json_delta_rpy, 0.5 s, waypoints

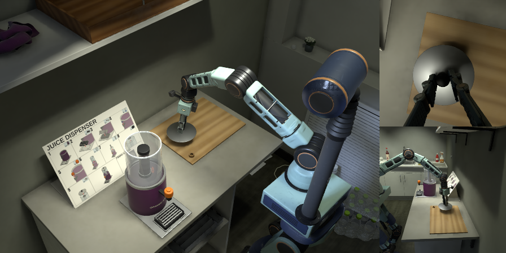R 667 53 889, 12 7 -99, 51 -86 0, 28. Base. Camera -401 1051 2245, 52 -52 -68, -69 -72 2

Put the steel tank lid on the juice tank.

{"arm": {"position": {"x": -54.1, "y": 110.8, "z": 158.4}, "rotation": {"roll": -0.2, "pitch": 0.5, "yaw": 0.5}, "grip": 0.01}, "base": {"forward": -0.1, "left": -0.1, "turn_left": 0.0}}
